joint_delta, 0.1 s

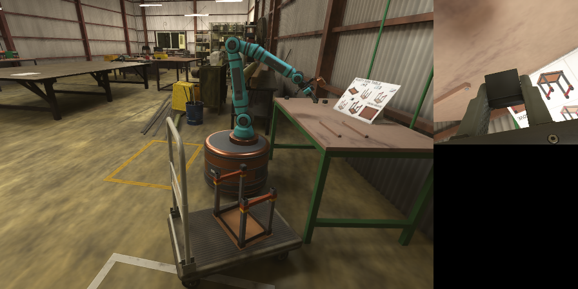R joints 18 -17 135 9 18 -1, 573 -151 842, 67 -16 -72, 36 93 13, 33. Base. Camera -163 -1858 1214, -1 91 -40, 100 1 1

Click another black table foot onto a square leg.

R584495509587500379467 B500500500
